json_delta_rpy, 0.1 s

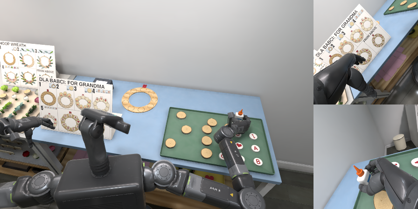R 414 -691 63, 90 -28 -34, -30 -95 0, 38, tips 15 19 124, 21 72 125, 4 72 125, -13 71 122, -28 69 109. L 339 308 146, 3 -3 -100, -79 61 -4, 96, tips 15 12 123, 21 -106 124, 4 -106 125, -13 -107 122, -28 -104 102. Base. Camera -246 -168 880, 70 -7 -71, -11 -99 -1

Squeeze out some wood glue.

{"right": {"position": {"x": 0.1, "y": -0.1, "z": 10.0}, "grip": 0.24, "little": {"little_x": -0.1, "little_y": -1.2, "little_z": 0.0}}}
